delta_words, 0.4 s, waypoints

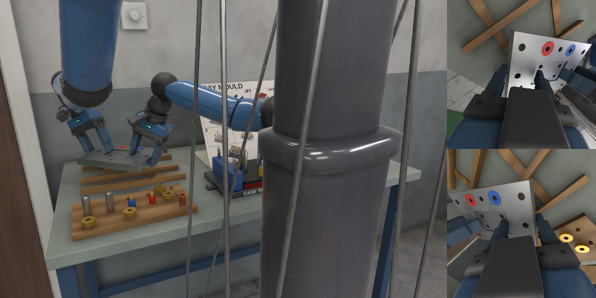R -239 300 850, -37 92 11, 88 39 -27, 61. L -383 297 894, 38 92 -11, 88 -39 -26, 61. Base. Camera 384, 0 31 95, 100 1 0

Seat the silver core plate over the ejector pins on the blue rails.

R left 1 down 28 near 33 cw 6 tipleft 1 close 1 L right 14 down 31 near 21 tipnear 1 cw 7 tipright 1 close 1 B500500500
